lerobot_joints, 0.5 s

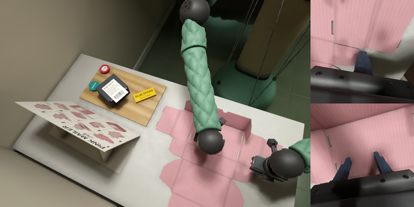R joints 48 11 -62 56 56 -97 29, 820 -50 817, -34 -5 -94, -15 99 0, 60. L joints 45 27 -63 72 53 -79 47, 842 174 823, 1 -3 -100, -15 99 -3, 0. Torso joints 931. Base. Camera 1110 -48 1671, -34 -31 -89, -54 84 -9
{"right_j1.pos": 48.1, "right_j2.pos": 11.5, "right_j3.pos": -62.3, "right_j4.pos": 55.7, "right_j5.pos": 56.5, "right_j6.pos": -96.7, "right_j7.pos": 28.9, "right_grip.pos": 54, "left_j1.pos": 45.0, "left_j2.pos": 27.4, "left_j3.pos": -63.1, "left_j4.pos": 72.3, "left_j5.pos": 52.9, "left_j6.pos": -78.8, "left_j7.pos": 47.2, "left_grip.pos": 0, "t1.pos": 930.8, "forward.pos": 0.0, "left.pos": 0.0, "turn_left.pos": 0.0}

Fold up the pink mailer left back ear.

{"right_j1.pos": 47.7, "right_j2.pos": 11.3, "right_j3.pos": -62.5, "right_j4.pos": 55.1, "right_j5.pos": 56.3, "right_j6.pos": -96.1, "right_j7.pos": 28.7, "right_grip.pos": 55, "left_j1.pos": 45.8, "left_j2.pos": 26.5, "left_j3.pos": -63.5, "left_j4.pos": 69.4, "left_j5.pos": 52.3, "left_j6.pos": -79.1, "left_j7.pos": 45.8, "left_grip.pos": 0, "t1.pos": 929.9, "forward.pos": 0.0, "left.pos": 0.1, "turn_left.pos": 0.0}
